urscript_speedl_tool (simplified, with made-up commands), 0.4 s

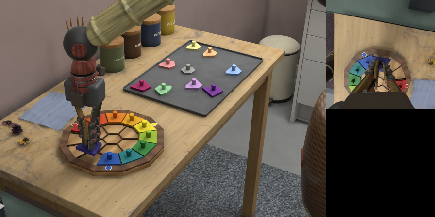R -199 792 1113, -1 100 0, -94 -1 33, 12. Base. Camera 1721, 0 53 85, 100 0 0

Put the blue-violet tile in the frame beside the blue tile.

speedl(in_tool([-0.001, 0.000, 0.058, -0.02, 0.00, -0.03]), a=5)
rq_move(255)
set_base([0.000, 0.000, 0.000])
